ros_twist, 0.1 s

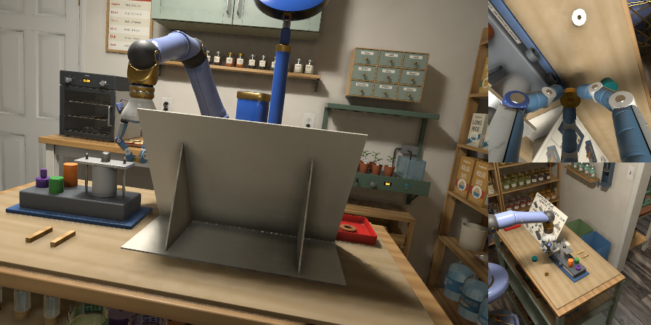R 505 26 138, 0 -1 -100, -77 63 0, 21, tips 0 -18 146, 16 9 146, -17 9 146. Base. Camera 1144 658 313, -87 -45 -18, -47 88 11

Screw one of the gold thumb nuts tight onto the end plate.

twist: {linear: {x: 0.145, y: 0.072, z: 0.129}, angular: {x: -0.03, y: 0.04, z: 1.68}}
gripper: {position: 0.006}
thumb: {thumb_x: 0.000, thumb_y: 0.000, thumb_z: 0.000}
index: {index_x: 0.000, index_y: 0.000, index_z: 0.000}
middle: {middle_x: 0.000, middle_y: 0.000, middle_z: 0.000}
cmd_vel: {linear: {x: 0.000, y: 0.000}, angular: {z: 0.00}}
